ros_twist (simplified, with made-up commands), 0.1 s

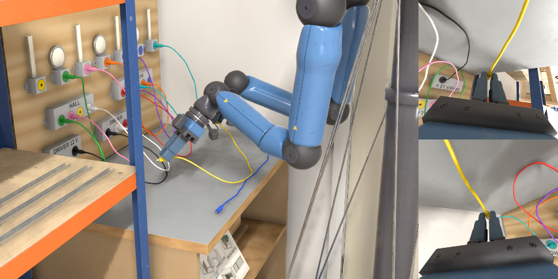R 507 -191 118, 50 -50 -71, 71 71 0, 11. L 507 192 119, 50 50 -71, -71 71 0, 11. Base. Camera -216 1583 690, 37 -87 -32, -92 -39 -2

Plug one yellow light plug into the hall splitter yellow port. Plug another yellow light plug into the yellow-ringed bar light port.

right_twist: {linear: {x: 0.015, y: 0.082, z: 0.032}, angular: {x: 0.05, y: -0.07, z: 0.17}}
right_gripper: {position: 0.000}
left_twist: {linear: {x: 0.027, y: 0.032, z: 0.062}, angular: {x: 0.00, y: -0.01, z: -0.18}}
left_gripper: {position: 0.000}
cmd_vel: {linear: {x: 0.000, y: 0.000}, angular: {z: 0.00}}
